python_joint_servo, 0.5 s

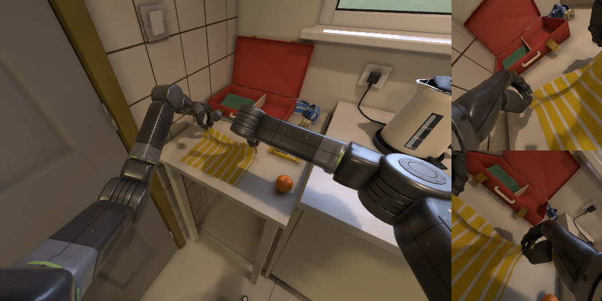R joints 87 3 -84 73 36 -86 84, 620 45 906, 14 -1 -99, 96 -24 14, 0, tips 16 46 121, 24 58 124, 6 56 123, -10 43 56, -22 41 51. L joints 59 17 -11 68 37 -78 -15, 687 239 905, 11 -8 -99, -92 37 -13, 0, tips 16 -44 122, 23 -58 124, 6 -57 125, -10 -42 56, -22 -42 51. Torso joints 242. Base. Head 13 38. Camera 122 21 1336, 71 18 -68, 23 -97 -2
right.servo_j([1.511, 0.051, -1.461, 1.272, 0.623, -1.504, 1.466])
right.gripper.move(0.000)
right.move_thumb(0.016, 0.046, 0.121)
right.move_index(0.024, 0.058, 0.124)
right.move_middle(0.006, 0.056, 0.123)
right.move_ring(-0.010, 0.043, 0.056)
right.move_little(-0.022, 0.041, 0.051)
left.servo_j([1.033, 0.301, -0.191, 1.186, 0.637, -1.354, -0.269])
left.gripper.move(0.000)
left.move_thumb(0.016, -0.044, 0.122)
left.move_index(0.023, -0.058, 0.124)
left.move_middle(0.006, -0.057, 0.125)
left.move_ring(-0.010, -0.042, 0.056)
left.move_little(-0.022, -0.042, 0.051)
torso.move(0.242)
base.move(0.000, 0.000, 0.000)
head.move(0.229, 0.663)

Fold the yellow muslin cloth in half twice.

right.servo_j([1.523, 0.055, -1.508, 1.405, 0.576, -1.587, 1.572])
right.move_thumb(0.017, 0.052, 0.118)
right.move_index(0.023, 0.053, 0.122)
right.move_middle(0.006, 0.052, 0.121)
right.move_little(-0.021, 0.040, 0.052)
left.servo_j([0.917, 0.351, -0.136, 1.385, 0.673, -1.365, -0.244])
left.move_thumb(0.016, -0.053, 0.118)
left.move_index(0.022, -0.053, 0.122)
left.move_middle(0.006, -0.052, 0.122)
left.move_ring(-0.011, -0.042, 0.056)
left.move_little(-0.021, -0.042, 0.051)
head.move(0.228, 0.666)
